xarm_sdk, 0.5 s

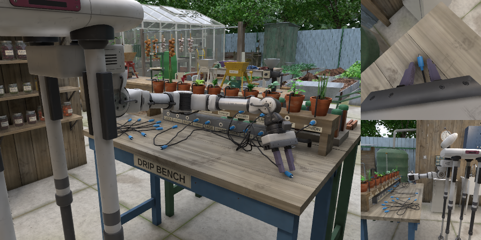R 618 -457 27, -24 -44 -87, -88 48 0, 31. Base. Camera -272 -782 438, 71 65 -26, 67 -74 -1
arm.set_servo_cartesian([618.4, -457.3, 26.7, -179.9, -29.9, -118.6])
arm.set_gripper_position(241)
base.move(0.0, 0.0, 0.0)

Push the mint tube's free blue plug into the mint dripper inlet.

arm.set_servo_cartesian([617.0, -460.7, 16.9, -179.7, -29.9, -118.5])
arm.set_gripper_position(1)
